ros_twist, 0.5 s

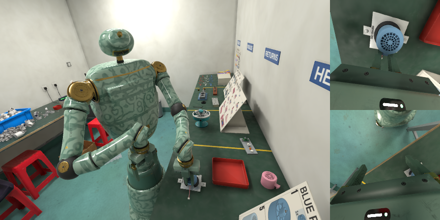R 322 -149 127, -1 0 -100, -9 100 0, 110. L 481 -34 57, 5 4 -100, 88 48 6, 18. Base. Camera 805 -407 669, -68 60 -42, 70 70 -13

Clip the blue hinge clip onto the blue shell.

right_twist: {linear: {x: 0.000, y: 0.000, z: 0.000}, angular: {x: 0.00, y: 0.00, z: 0.00}}
right_gripper: {position: 0.110}
left_twist: {linear: {x: -0.001, y: 0.000, z: -0.010}, angular: {x: 0.00, y: 0.00, z: 0.00}}
left_gripper: {position: 0.034}
cmd_vel: {linear: {x: 0.000, y: 0.000}, angular: {z: 0.000}}
